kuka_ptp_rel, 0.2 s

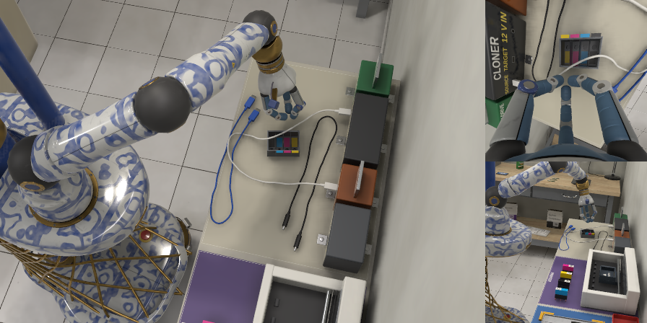R joints -22 53 54 87 -68 73 -78, 447 396 81, 35 -15 -92, -92 11 -37, 8, tips 0 -13 146, 10 6 145, -10 6 145. Torso joints 507. Base. Camera 679 -269 1303, -21 37 -90, 91 41 -4

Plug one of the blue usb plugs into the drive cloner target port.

PTP_REL {A1 -0.75, A2 2.98, A3 -0.77, A4 -1.72, A5 0.85, A6 -0.82, A7 -0.35}
GRIP(5.1)
SET_thumb({thumb_x 0.0, thumb_y 0.5, thumb_z 0.3})
SET_index({index_x -0.2, index_y 0.3, index_z 0.2})
SET_middle({middle_x 0.3, middle_y -0.7, middle_z 0.2})
